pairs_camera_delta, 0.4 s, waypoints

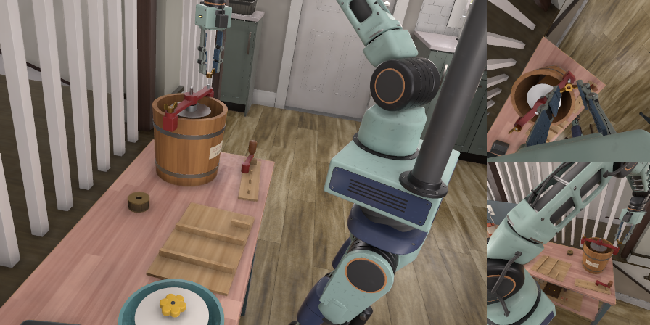R -108 -306 1307, -12 87 48, 74 -24 62, 40. Base. Camera 685, 11 -87 -47

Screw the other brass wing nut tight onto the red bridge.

position x=+0 y=+3 z=+2 rotation rx=+0.0 ry=-0.1 rz=+0.1 grip=-11 | base forward=+0 left=+0 turn_left=+0.0
